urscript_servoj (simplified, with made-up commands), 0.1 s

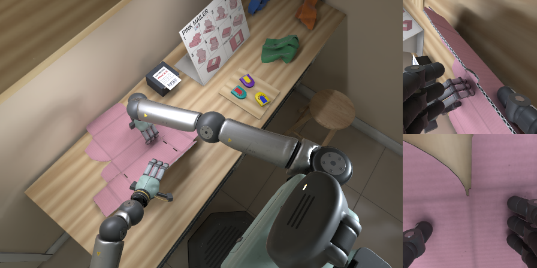R joints 84 -11 -144 19 -55 49 -37, 704 -73 840, -1 7 -100, -100 6 1, 80, tips 0 -50 144, 23 47 145, 0 48 146, -23 48 146. L joints 53 54 -62 124 -48 -11 74, 488 36 971, 28 -71 -64, -23 60 -77, 56, tips 0 39 145, 23 -35 146, 0 -35 146, -23 -35 146. Torso joints 746. Base. Camera 214 185 1999, 23 -33 -91, -75 -66 5
right: servoj([1.4738, -0.2001, -2.5140, 0.3331, -0.9656, 0.8598, -0.6422])
right: rq_move(94)
right: set_thumb([0.000, -0.050, 0.144])
right: set_index([0.023, 0.047, 0.145])
right: set_middle([0.000, 0.048, 0.146])
right: set_ring([-0.023, 0.048, 0.146])
left: servoj([0.9173, 0.9361, -1.0780, 2.1665, -0.8403, -0.1934, 1.2839])
left: rq_move(142)
left: set_thumb([0.000, 0.039, 0.145])
left: set_index([0.023, -0.035, 0.146])
left: set_middle([0.000, -0.035, 0.146])
left: set_ring([-0.023, -0.035, 0.146])
set_torso([0.746])
set_base([0.000, 0.000, 0.0000])

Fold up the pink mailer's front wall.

right: servoj([1.4500, -0.1895, -2.4720, 0.3238, -0.9563, 0.8080, -0.6663])
right: set_thumb([0.000, -0.049, 0.144])
right: set_index([0.023, 0.048, 0.148])
right: set_middle([0.000, 0.048, 0.147])
left: servoj([1.0425, 0.8884, -1.0781, 2.0696, -0.9157, -0.0890, 1.3036])
left: rq_move(145)
left: set_thumb([0.000, 0.037, 0.144])
set_torso([0.744])
